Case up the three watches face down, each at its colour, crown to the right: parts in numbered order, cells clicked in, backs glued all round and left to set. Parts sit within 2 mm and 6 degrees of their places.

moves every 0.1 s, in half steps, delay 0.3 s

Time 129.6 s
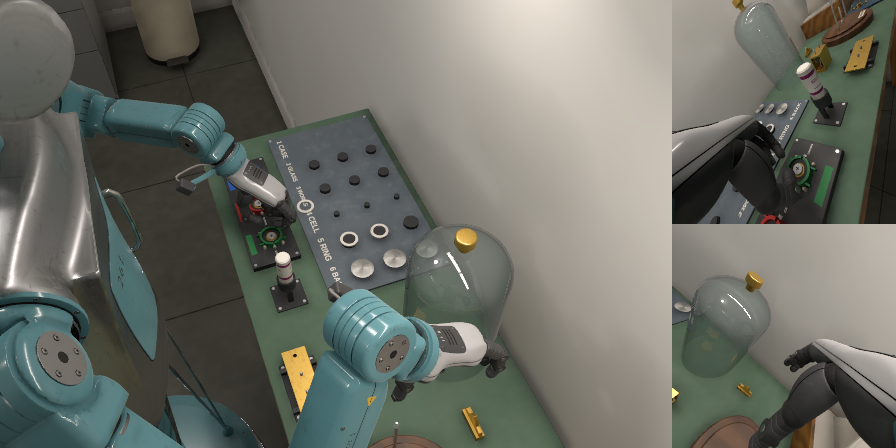C551 R525684340500600500594500533096t515488623i521606624m504606625e472687291 L460728437500600494402501518010t518471606i518436608m507456574e372692477

hold
hold
Lt503498501i500497501m499500501
Lt523487503i498480509m499499514
Lt541469496i498453508m497470546
Lt543453482i504433492m497418543
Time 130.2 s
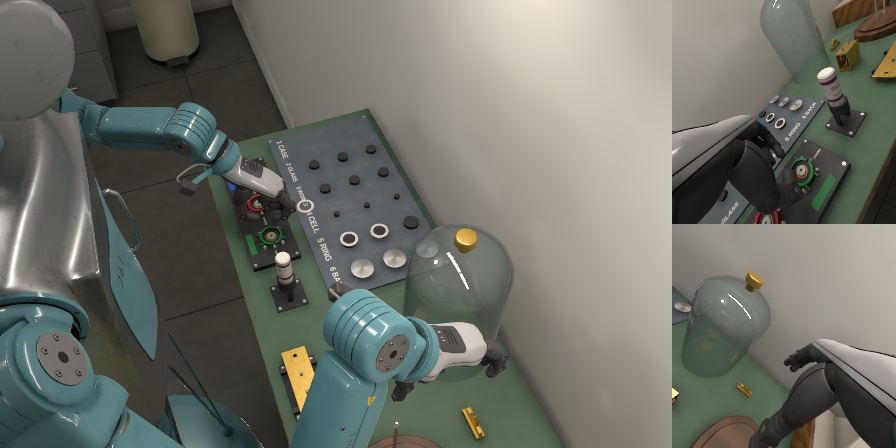C551 R525684340500600500594500533096t515488623i521606624m504606625e472687291 L459726438500599490400501501010t518471606i518436608m507456574e371695473

Lt524445470i508447484m499399514
Lt498452470i509469482m501424485
Lt487470480i507489491
Lt490488492i503500500m501493494
Lt496505505i495523519m499519511
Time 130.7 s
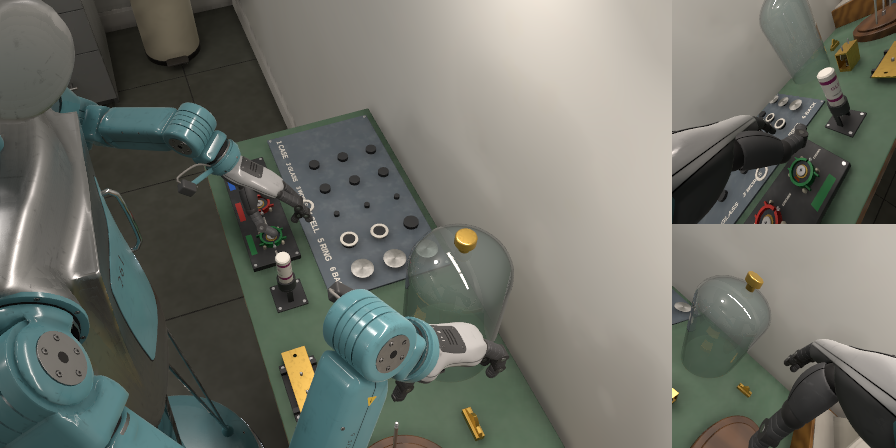C551 R525684340500600500594500533096t515488623i521606624m504606625e472687291 L459726438500599490400501501035t569426594i520369608m503384625e371695473

Lt495521512i491555529m499568516
Lt485535513i492580521m501596483
Lt473544503i498569507m503578457
Lt471539496i501541497m503536456
Lt480524494i501516496m501508479
